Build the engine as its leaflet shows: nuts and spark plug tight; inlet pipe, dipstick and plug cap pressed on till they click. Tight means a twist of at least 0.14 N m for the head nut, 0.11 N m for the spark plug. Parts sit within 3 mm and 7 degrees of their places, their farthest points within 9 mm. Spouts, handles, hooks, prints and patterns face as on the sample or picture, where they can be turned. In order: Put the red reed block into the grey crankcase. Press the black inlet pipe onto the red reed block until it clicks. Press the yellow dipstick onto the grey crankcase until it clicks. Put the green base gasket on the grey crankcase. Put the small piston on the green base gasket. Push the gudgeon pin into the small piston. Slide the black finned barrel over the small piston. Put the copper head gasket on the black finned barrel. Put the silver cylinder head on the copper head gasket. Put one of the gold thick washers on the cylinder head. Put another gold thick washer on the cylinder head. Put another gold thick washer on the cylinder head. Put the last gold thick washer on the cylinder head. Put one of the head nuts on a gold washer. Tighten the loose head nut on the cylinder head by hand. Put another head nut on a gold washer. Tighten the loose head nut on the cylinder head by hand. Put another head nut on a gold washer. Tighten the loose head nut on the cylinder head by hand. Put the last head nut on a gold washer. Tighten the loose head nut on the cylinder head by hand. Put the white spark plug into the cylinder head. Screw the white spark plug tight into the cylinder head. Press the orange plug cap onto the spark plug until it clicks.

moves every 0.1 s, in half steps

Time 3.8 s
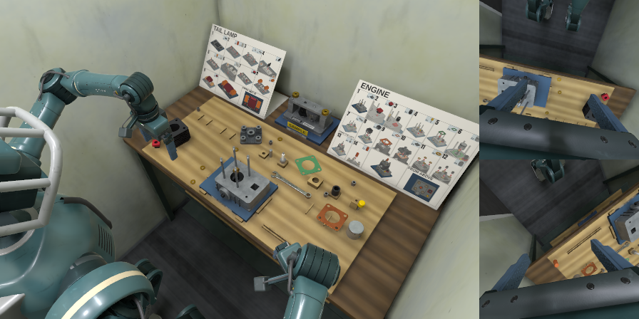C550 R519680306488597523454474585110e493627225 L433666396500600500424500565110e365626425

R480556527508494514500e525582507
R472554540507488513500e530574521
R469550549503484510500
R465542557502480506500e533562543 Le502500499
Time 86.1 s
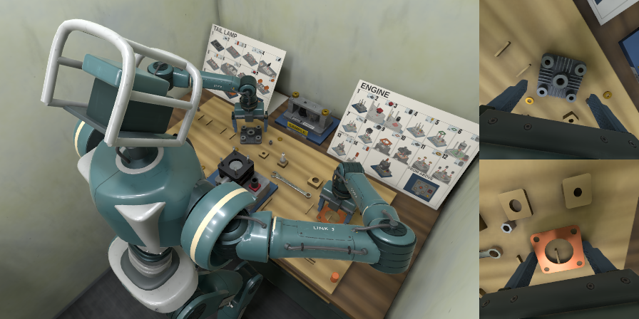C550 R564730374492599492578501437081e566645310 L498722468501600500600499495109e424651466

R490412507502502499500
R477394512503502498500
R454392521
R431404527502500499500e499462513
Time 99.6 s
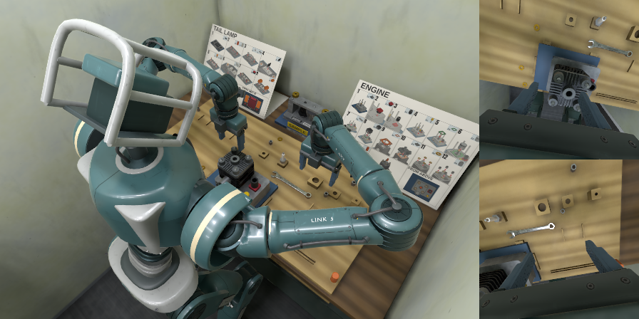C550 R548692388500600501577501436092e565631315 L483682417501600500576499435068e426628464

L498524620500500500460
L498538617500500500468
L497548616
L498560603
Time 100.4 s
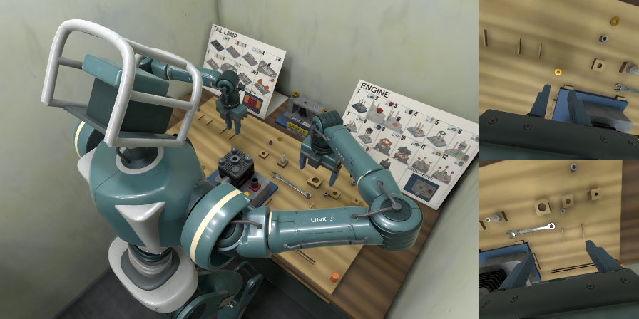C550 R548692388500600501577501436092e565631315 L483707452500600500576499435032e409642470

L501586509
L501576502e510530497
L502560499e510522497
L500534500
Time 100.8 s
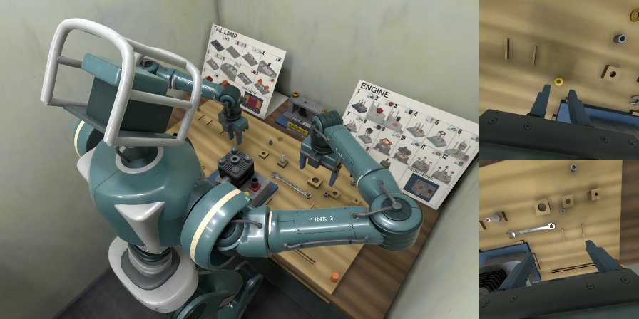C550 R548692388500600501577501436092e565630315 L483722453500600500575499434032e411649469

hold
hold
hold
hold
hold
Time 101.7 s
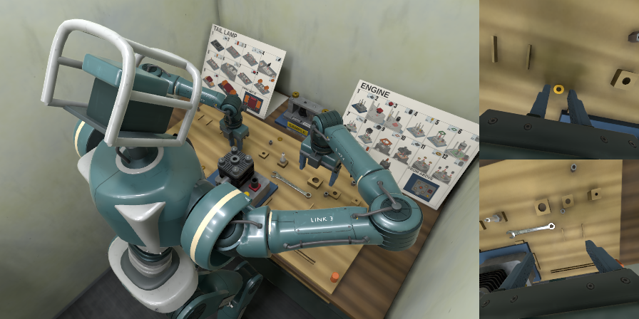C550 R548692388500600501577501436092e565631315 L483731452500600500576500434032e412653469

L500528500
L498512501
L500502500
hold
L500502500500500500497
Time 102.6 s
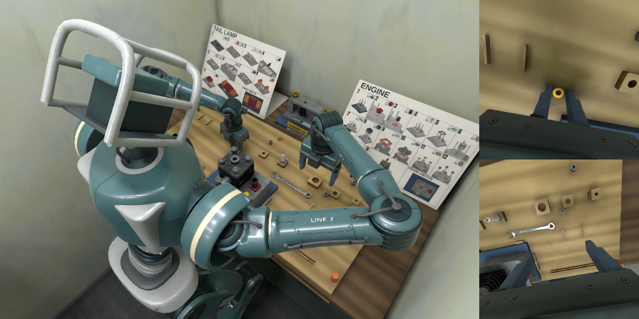C550 R548692388500600501577501436092e565631315 L483733452501600500575500434026e412655468

L500502500500500500497
hold
L500502500500500500497
hold
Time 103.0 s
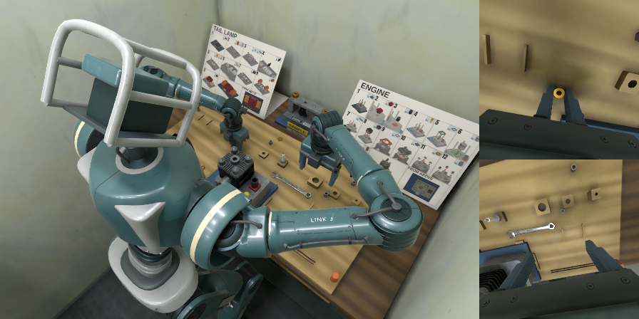C550 R548692388500600501577501436092e565631315 L483733452500600500575500434019e412655468

L500502500500500500497
hold
L500502500500500500497
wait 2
L500480500
L499454498
L500420500
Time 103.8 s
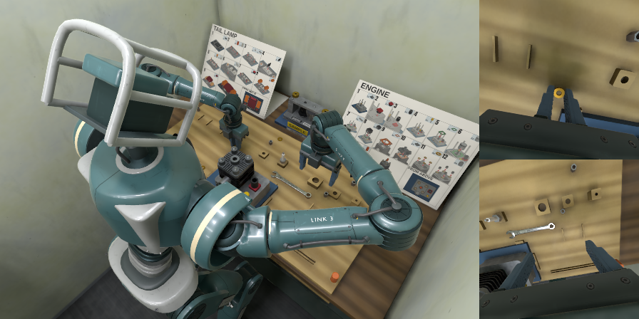C550 R548692388500600501577501436092e565631315 L483728452500600500575500434019e412653469

L499400496
L502386486e494442505
L502388472e503444500
L504394450e509450499
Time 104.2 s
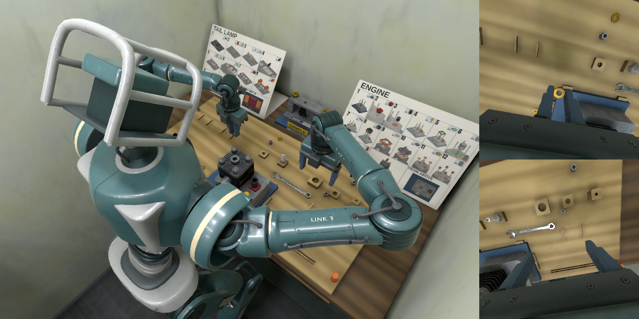C550 R548692388500600501577501436092e565630315 L483704448501600501576500434019e410643470

L504406433e521456495
L504424416e533458491
L506436405
L506448399
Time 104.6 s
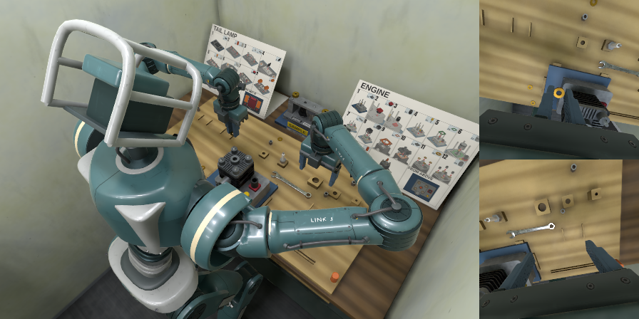C550 R548692388500600501577501436092e565631315 L484689431501600501576500434019e416634468

L507458404
L505482425
L504502450
L501510477
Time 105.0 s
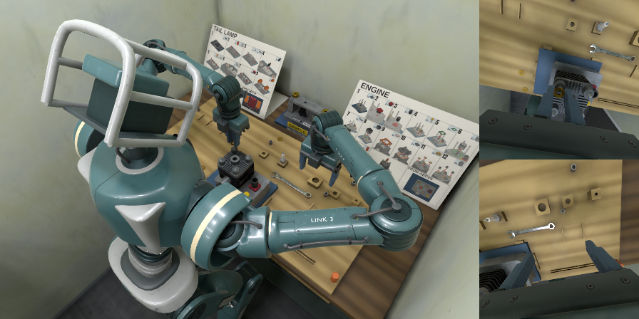C550 R548692388500600501577501436092e565631315 L485686417500600501576500435019e426630465

L501506492
hold
L500500500
L500502500
L500512500
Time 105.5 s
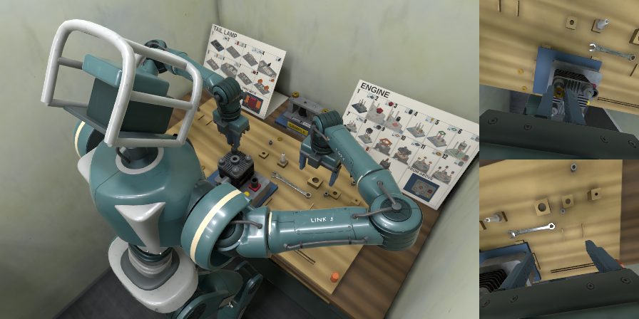C550 R548692388500600501577501436092e565631315 L485686416500600500576500435019e426630465

L500520500
L500524500
L500522500
L500514500
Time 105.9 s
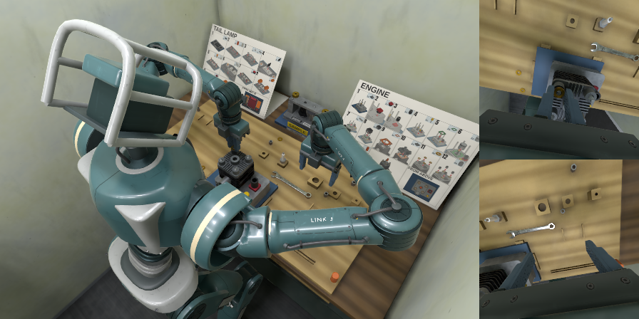C550 R548692388500600501577501436092e565631315 L485691416500600500576500434019e427633465

hold
hold
L500502500500500500513
hold
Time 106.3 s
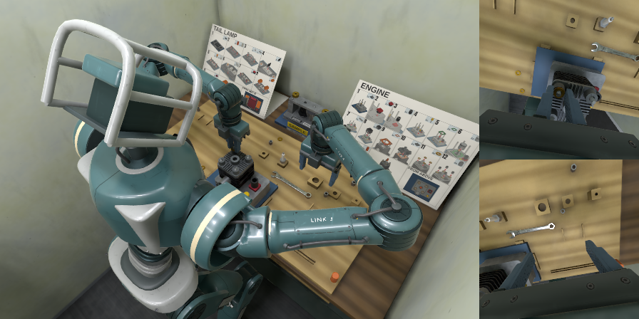C550 R548692388500600501577501436092e565631315 L485691416501600500575500434025e427633465

hold
hold
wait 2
L500492500
L500482500
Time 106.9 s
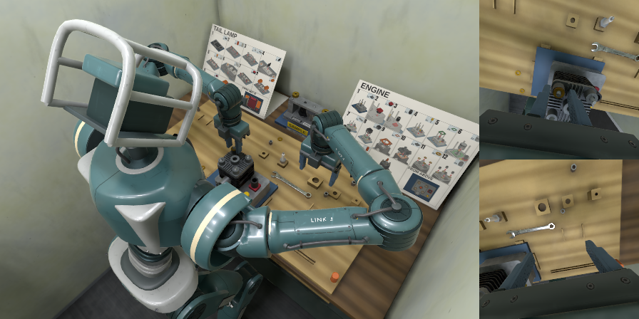C550 R548692388500600501577501436092e565631315 L485691416500600500575500434032e427633465

L506476508
L518476522
L539494544
L559520566
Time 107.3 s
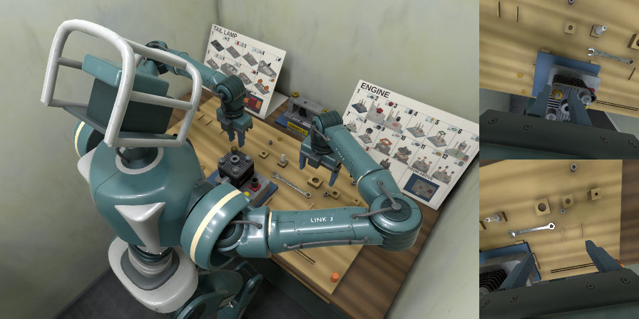C550 R548692388500600501577501436092e565631315 L489687421501600500576500434032e427632465

L571546582
L576558586
L577562587
L576562586
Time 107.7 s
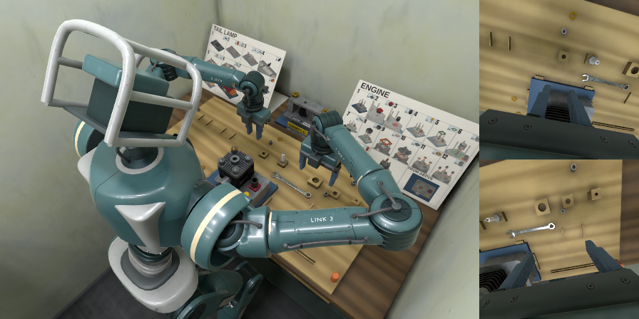C550 R548692388500600501577501436092e565631315 L504698438500600500576500434032e433639463

L576564586
L576564586
L574564582
L568564574
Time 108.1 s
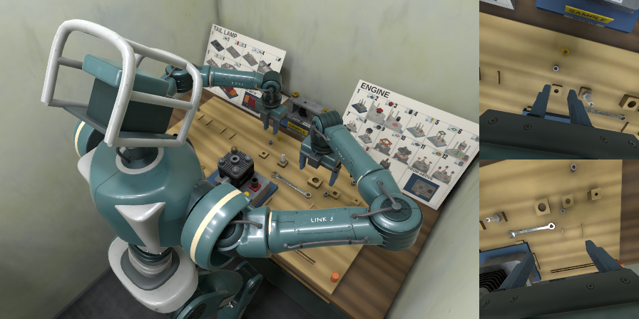C550 R548692388500600501577501436092e565631315 L519711455500600500576500434032e445647457

L556562561
L539556541
L522542524
hold
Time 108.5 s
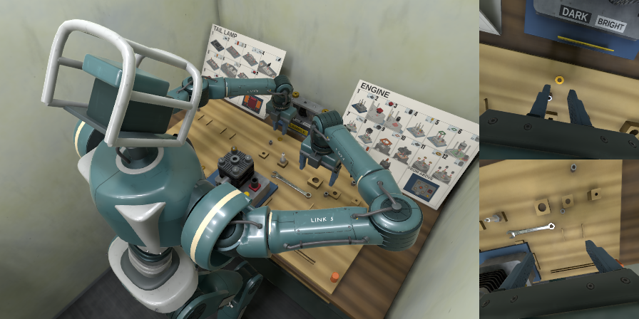C550 R548692388500600501577501436092e565631315 L528722465500600500575500434032e456654447

L502506503
L502500499
L502500499500500500500
hold
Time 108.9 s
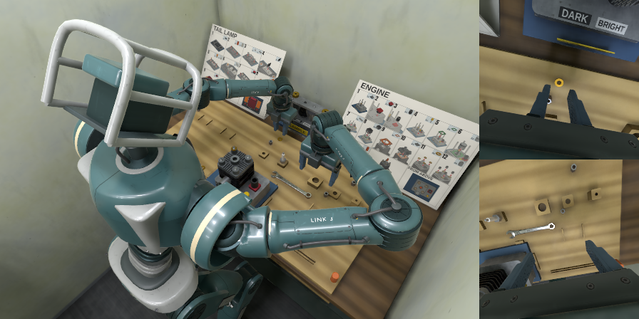C550 R548692388500600501577501436092e565631315 L528723465500600501575500434032e456654446

hold
L500524500
L500548500
L500558500
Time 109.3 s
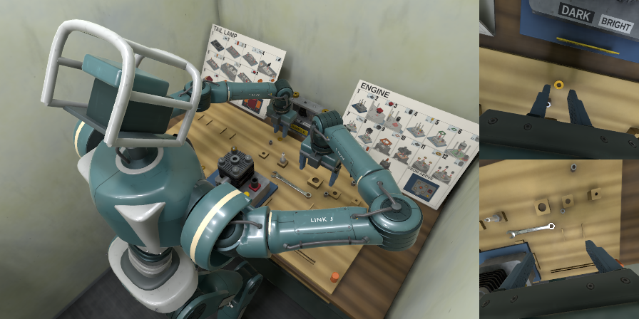C550 R548692388500600501577501436092e565631315 L528727465500600501575500434032e457657445

L500550500500502500500
L500530500
hold
hold
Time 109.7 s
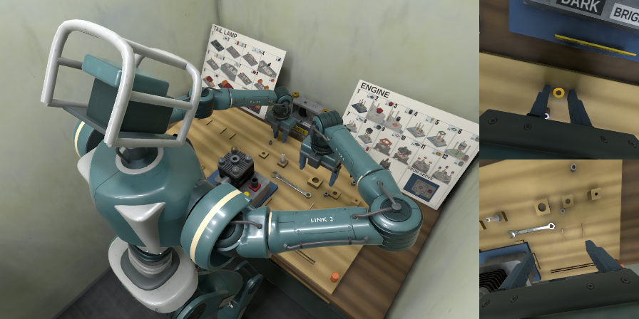C550 R548692388500600501577501436092e565631315 L528733465500600501575500434032e459660442

L500504500500500500497
hold
L500504500500500500497
L500504500500500500497
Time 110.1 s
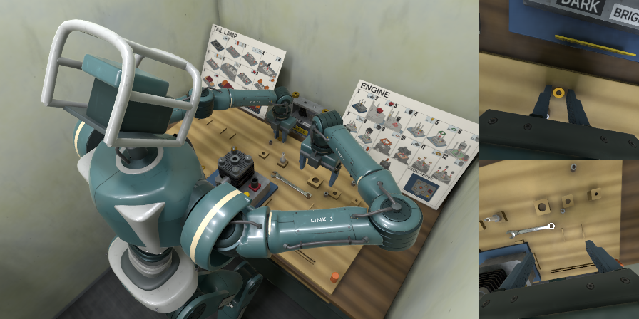C550 R548692388500600501577501436092e565631315 L528733465500600501575500433026e459660442

L500504500500500500497
L500504500500498500497
L500504500500498500497
L500504500500500500497
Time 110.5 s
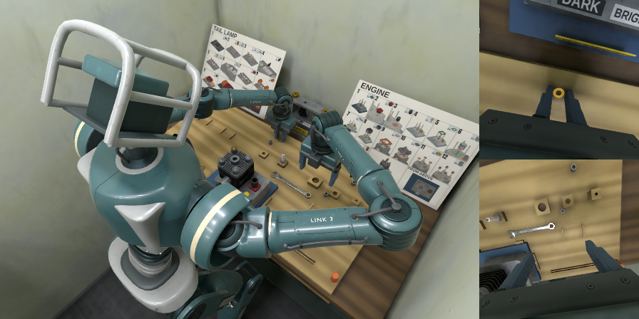C550 R548692388500600501577501436092e565631315 L528733465500600501575500434020e459660442

L500504500500500500497
L500504500500500500497
L500504500500500500497
hold
L498504501500500500497
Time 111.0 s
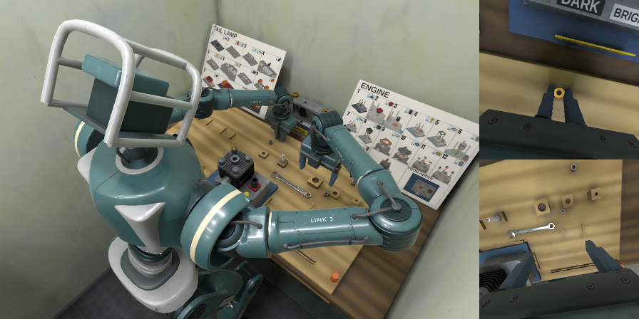C550 R548692388500600501577501436092e565631315 L528733465500600501575500434018e459660442

hold
hold
hold
L499476498
L496448495
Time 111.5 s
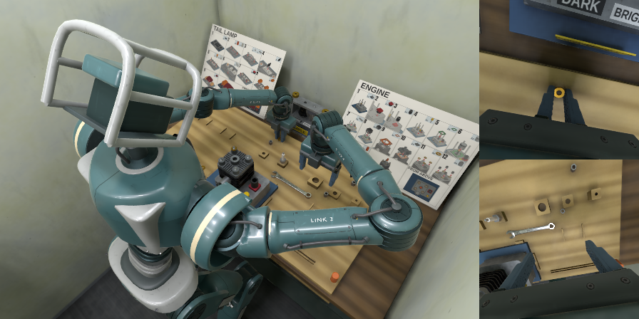C550 R548692388500600501577501436092e565631315 L528732465500600501575500434018e458660443

L486422483
L471412467
L455412451
L442420436e435442554
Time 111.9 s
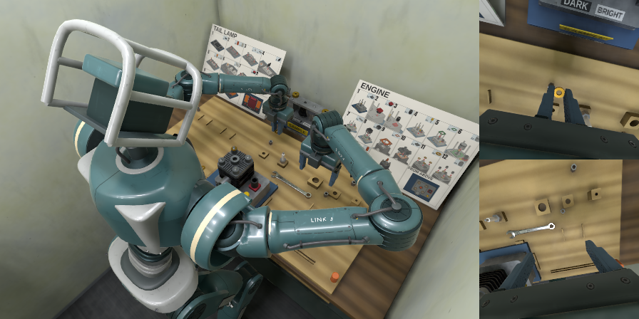C550 R548692388500600501577501436092e565631315 L523716459501600501575500434018e448650454

L431428421e432450546
L424434414e440458536
L423436413e444460528
L421440411
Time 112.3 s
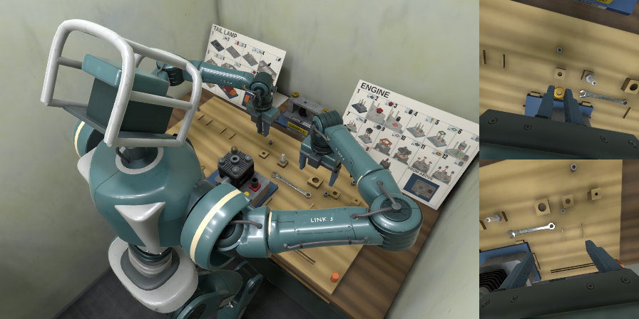C550 R548692388500600501577501436092e565631315 L508702442501600501575500434018e435640462

L421438411
L421438411
L421436411
L421438411
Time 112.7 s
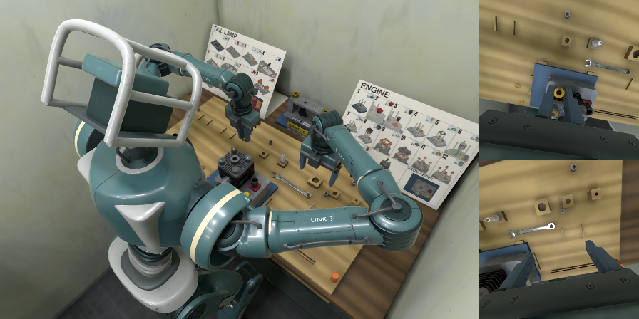C550 R548692388500600501577501436092e565631315 L492689424501600501575500434018e428632465

L423448410498498501500
L425466413
L440494430
L462526458
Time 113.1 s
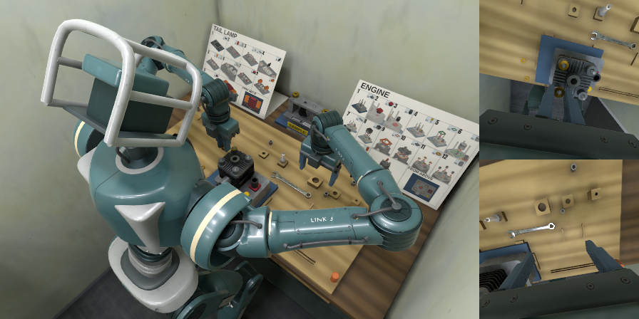C550 R548692388500600501577501436092e565631315 L477681407501600501576499435018e426627464

L483536480
L494522492
Le500492497
hold
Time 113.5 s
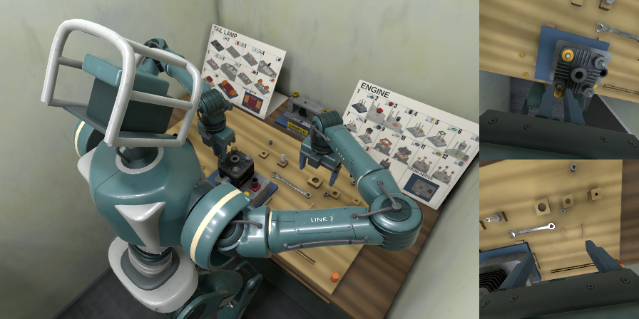C550 R548692388500600501577501436092e565631315 L474686405501600500576500435018e427628464

hold
hold
L502512499495500504500
L502522499491500509500
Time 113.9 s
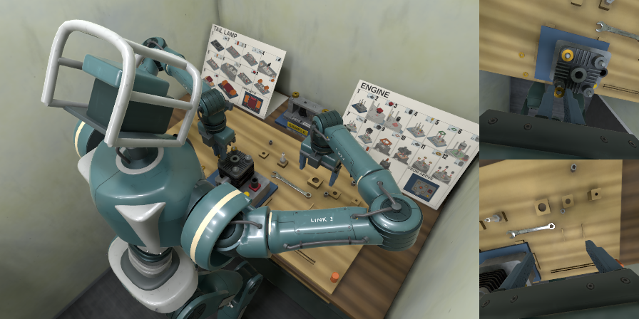C550 R548692388500600501577501436092e565631315 L475687404500600499576499435018e427628464

L501526502491500509500
L500520500
L500512500
hold
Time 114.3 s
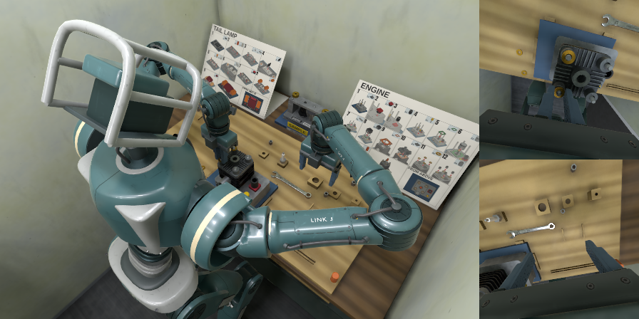C550 R548692388500600501577501436092e565631315 L475691404496600495576500435018e428632464

hold
L500500500500500500508
hold
hold
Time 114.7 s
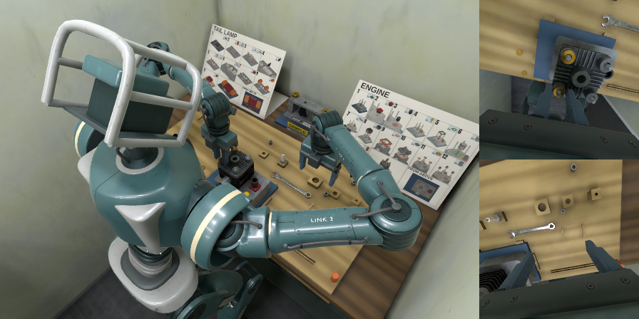C550 R548692388500600501577501436092e565631315 L475691404496600495576500435026e428632464

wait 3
L500498500
L500490500
L500480500
L500482500
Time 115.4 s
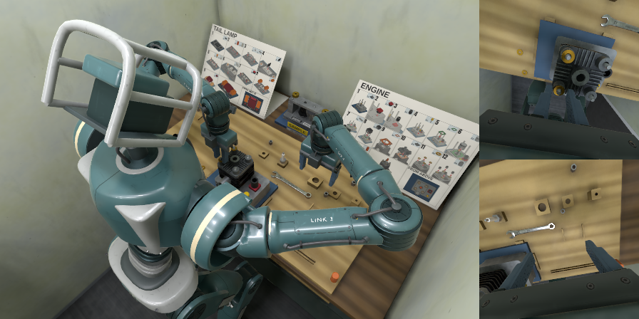C550 R548692388500600501577501436092e565631315 L475689404496600495576500435026e427631464

hold
hold
hold
L494482512502500499506
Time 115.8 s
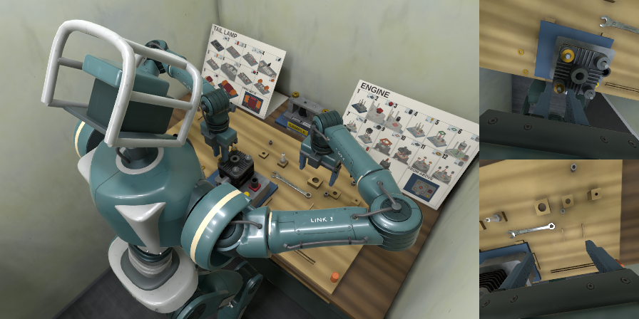C550 R548692388500600501577501436092e565631315 L475688405496600495576500435026e427630464

L485462528
L470454558502500496500
L457460588505500496500
L449474603505500496500
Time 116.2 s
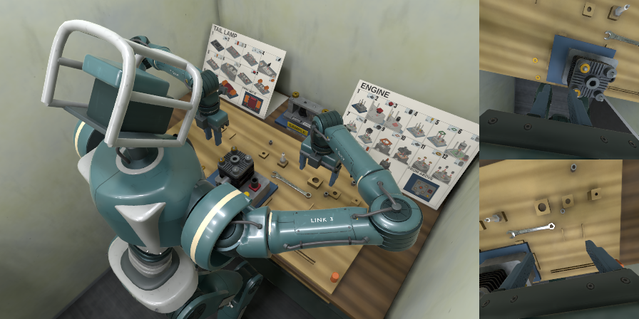C550 R548692388500600501577501436092e565631315 L468679418499600498576500435032e414628467

L450486602505500496500
L463506578
L476518549
L489518523503500500500
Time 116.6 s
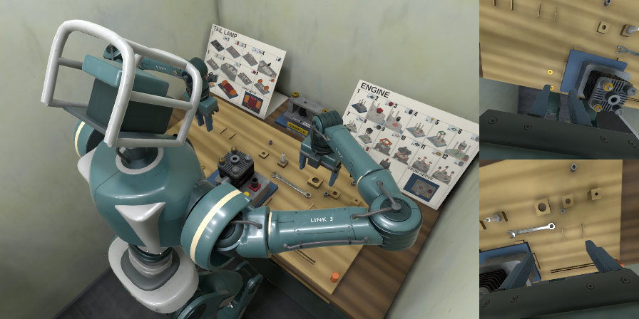C550 R548692388500600501577501436092e565631315 L461681433500600499576500435032e395632469

hold
hold
hold
B497503500
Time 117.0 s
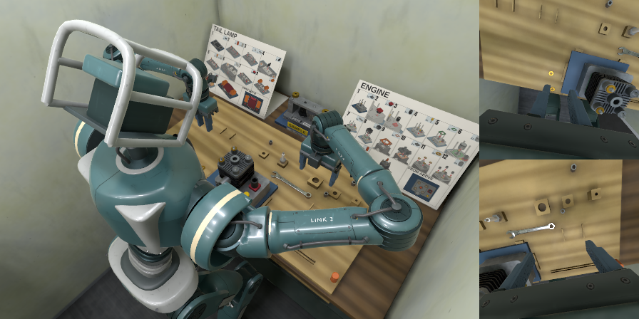C550 R548692388500600501577501436092e565631315 L461681433500600500576500435032e395632469

B489509500
B480516499
B476520499
B480517499
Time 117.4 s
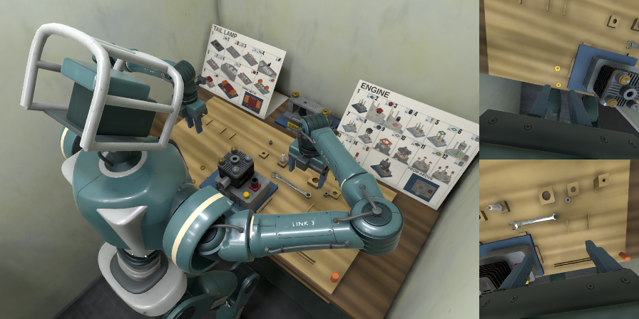C550 R538692386500600501577501436092e556631313 L451681431500600500576500434032e387632467

hold
hold
hold
hold
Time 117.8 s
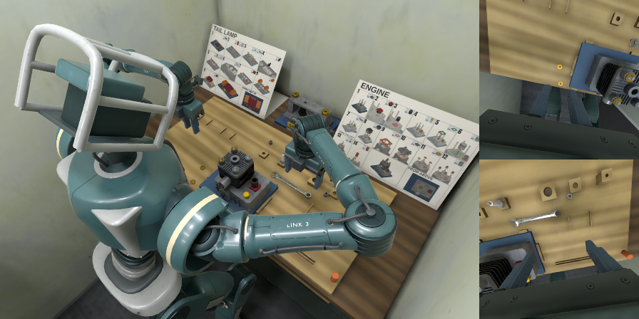C550 R537693386500600501577501436092e553631312 L450681431500600500575500434032e383632467

hold
hold
hold
R516514505500480500496 L500528500
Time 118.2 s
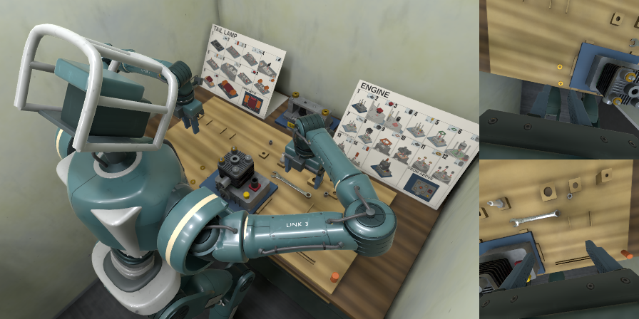C550 R537692386500600501578501437092e553631312 L450681431500600500576500434032e384632467

R534532513500456500500 L500558500
R554552520500430500496 L502596499
R568564525500412500500 L503620498
R570568526500402500496 L502632496
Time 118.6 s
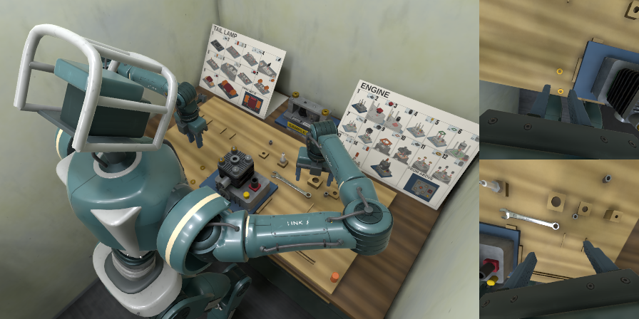C550 R548704391499600501599501485081e554636315 L450702431500600500575500434032e384641468

R568568525500400500500e502526533 L502628499e506558501
R558562522502408499496e501522532 L502602499e509544499
R548558519502418499500 L499574498e506532498
R534554513502438499496 L502538499
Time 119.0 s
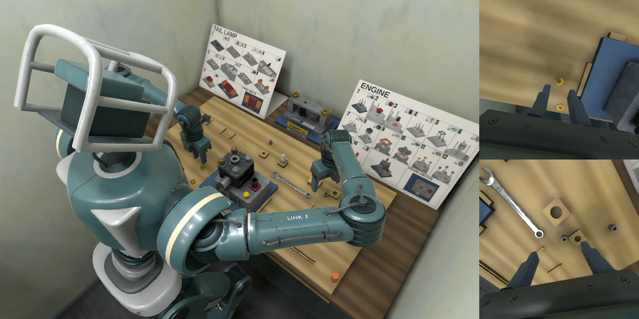C550 R560716395499600501589501545073e554641322 L450722430500600500575500434032e386651468

R523546508499458498500 L500512500
R511526505499478498496 L500500500
R504510502
R500500500502500499496
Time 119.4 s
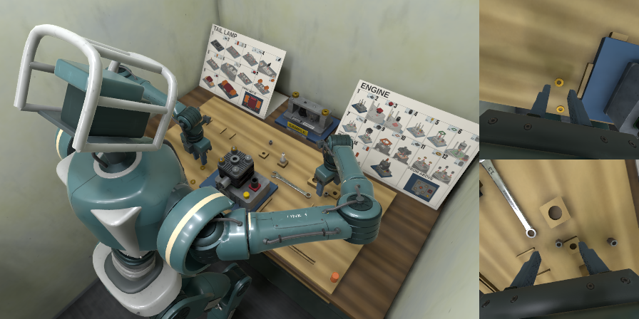C550 R562721396500600500582500557065e554644324 L450722430500600500575500434032e386652468

hold
R500498500500500500496
R500500500
R500500500500500500496
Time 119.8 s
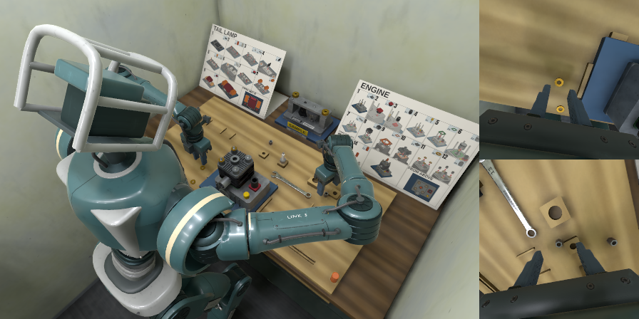C550 R562721396500600500582500557057e554644324 L450722430500600500575500434032e386652468

hold
R500500500500500500496
hold
R500500500500500500496
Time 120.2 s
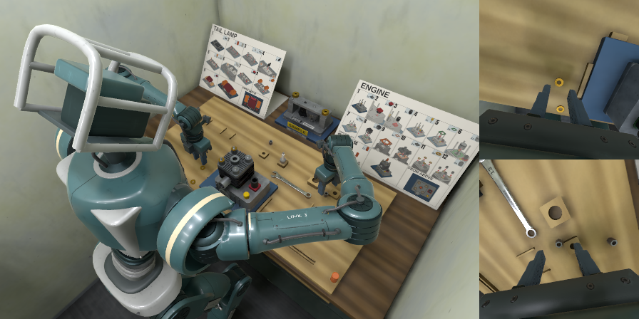C550 R562721396500600501582500557049e554644324 L450722430500600500575500434032e386652468

hold
R500500500500500500496
hold
R500500500500500500496
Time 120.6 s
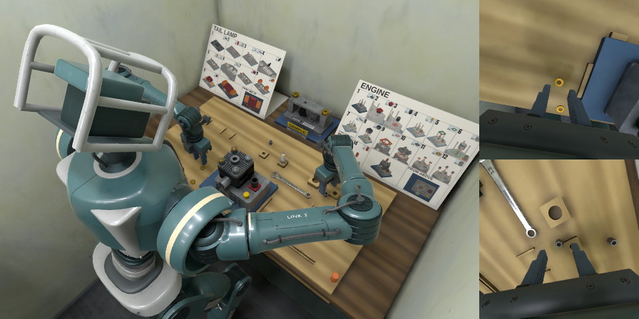C550 R562721396500600501582500557041e554644324 L450722430500600500575500434032e386652468

hold
R500500500500500500496
hold
R500500500500500500496
